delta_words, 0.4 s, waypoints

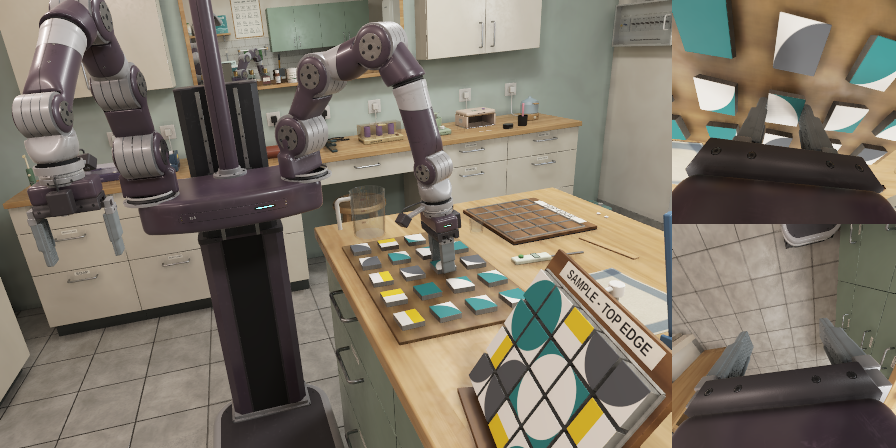R -444 283 721, 0 100 0, 97 0 22, 94. L 200 486 981, 8 100 2, -22 0 98, 45. Base. Camera 515, -3 35 93, 100 9 0

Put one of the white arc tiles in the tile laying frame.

R away 1 tipaway 0 L right 43 up 25 away 31 tipaway 0 close 6 B500500500
